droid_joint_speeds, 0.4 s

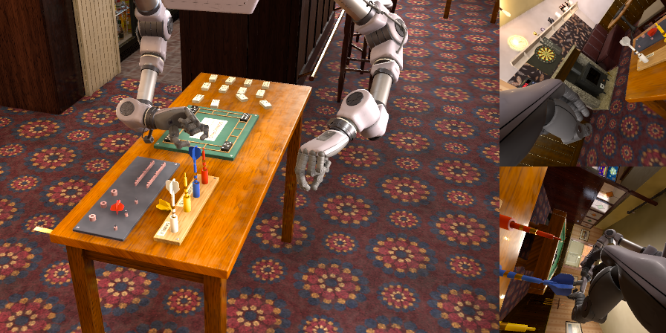R joints -44 -1 92 -83 79 -21, 150 -19 186, 72 65 -24, -59 76 28, 18, tips 15 23 108, 23 69 110, 5 43 74, -11 40 66, -27 38 59. L joints -34 46 104 -76 25 83, 350 301 213, 43 -6 -90, -55 78 -31, 12, tips 15 -33 124, 22 -61 125, 5 -60 125, -11 -40 66, -27 -38 59. Torso joints 657. Base. Camera 1472 305 940, -85 -11 -52, -15 99 2

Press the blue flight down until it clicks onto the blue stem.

[0.13, 0.14, 0.28, -0.36, 0.11, 1.26, 0.81, 0.000, 0.000, 0.000, 0.000, 0.000, 0.000, 0.000, 0.000, 0.000, 0.000, 0.000, 0.000, 0.000, 0.000, 0.000, 0.00, 0.00, 0.00, 0.00, 0.00, 0.00, 0.87, 0.000, 0.000, 0.000, 0.000, 0.000, 0.000, 0.000, 0.000, 0.000, 0.000, 0.000, 0.000, 0.000, 0.000, 0.000, 0.000, 0.000, 0.000, 0.000]
